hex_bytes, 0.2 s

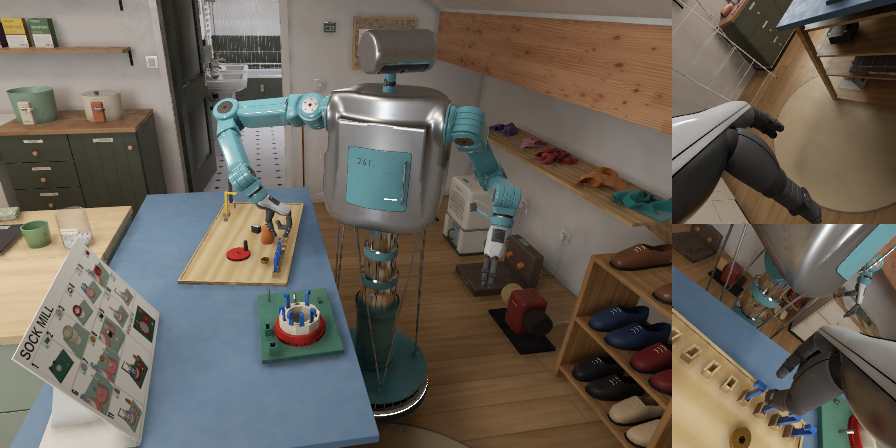R -175 686 1275, 0 100 -5, 100 0 -2, 10, tips 15 29 125, 16 64 126, 6 44 74. L 455 704 1093, 2 99 15, 29 -14 94, 96, tips 15 12 123, 21 -106 124, 4 -106 125. Base. Camera 794, 1 45 89, 100 -1 0

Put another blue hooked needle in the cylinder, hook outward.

8048048007F77F87DEE55800800800800800800800800800800800800800800800000800800800800800800800800800800800800
